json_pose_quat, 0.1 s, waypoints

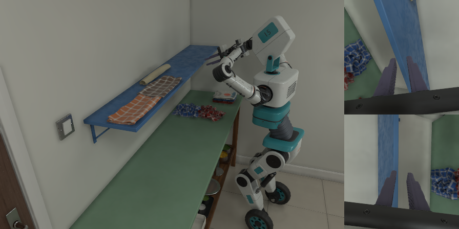R 459 -98 476, 90 0 -43, -43 0 -90, 24. L 462 151 476, 91 -1 -42, 42 0 91, 24. Base. Camera -513 1739 999, 57 -69 -44, -78 -62 -4
{"right": {"position": [0.459, -0.098, 0.476], "rotation": [0.378, -0.595, 0.599, -0.378], "gripper": 0.024}, "left": {"position": [0.462, 0.151, 0.476], "rotation": [0.382, 0.599, 0.593, 0.379], "gripper": 0.024}, "base": [0.000, 0.000, 0.000]}

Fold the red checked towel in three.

{"right": {"position": [0.460, -0.098, 0.475], "rotation": [0.379, -0.594, 0.601, -0.378]}, "left": {"rotation": [0.382, 0.599, 0.594, 0.377]}, "base": [0.012, 0.001, 0.053]}
